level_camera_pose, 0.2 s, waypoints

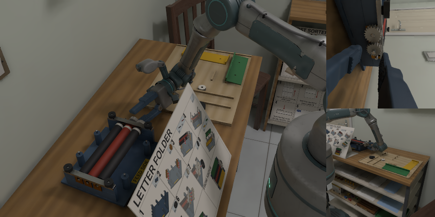R -117 739 845, -69 12 -72, -30 -95 13, 38. Base. Camera 816, -2 65 76, 100 3 0
R471685461431512428470405513038 B500500500

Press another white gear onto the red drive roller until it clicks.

R469685458431512428470405513038
